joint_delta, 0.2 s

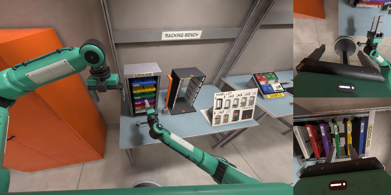R joints 21 21 -55 111 -49 -48 -25, 611 -14 1030, 97 24 4, -6 10 99, 42. L joints 94 42 -74 118 102 -105 78, 475 160 1211, 0 0 -100, 0 -100 0, 110. Torso joints 733. Base. Camera 138 -1 1529, 73 -2 -68, -3 -100 0

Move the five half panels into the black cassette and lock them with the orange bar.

R479474515489485466518500 B500500500
